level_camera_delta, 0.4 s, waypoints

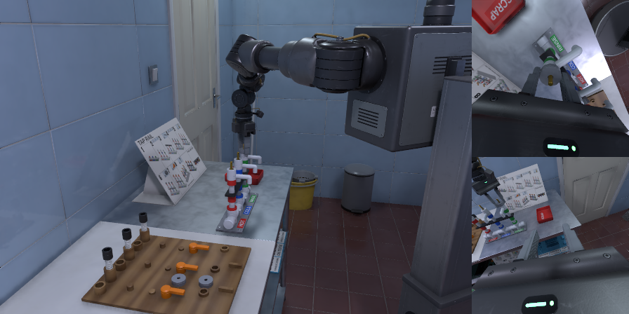R 471 388 1533, -86 35 37, 39 0 92, 48. L 28 460 1410, 0 100 -1, 43 -1 -90, 40. Camera 682, 0 33 94, 100 1 0

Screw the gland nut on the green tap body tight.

R500500500 L500498500501500500515
